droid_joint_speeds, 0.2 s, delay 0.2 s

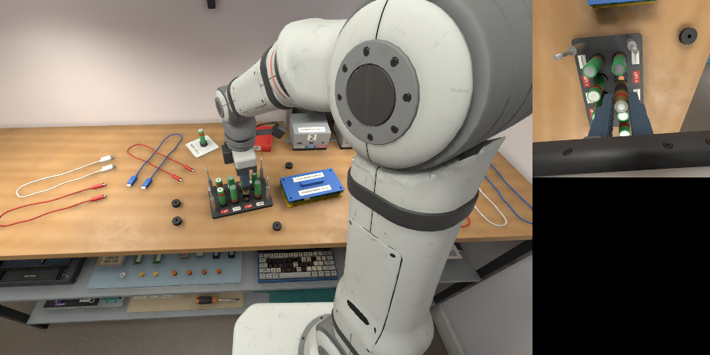R joints -28 9 117 0 54 104, 433 201 102, 1 0 -100, -97 -25 -1, 17. Torso joints 372. Base. Camera 2 149 582, 67 -1 -74, -1 -100 0

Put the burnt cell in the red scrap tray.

[0.08, -0.03, -0.44, 0.00, 0.47, -0.08, 0.89, 0.000, 0.000, 0.000, 0.00]
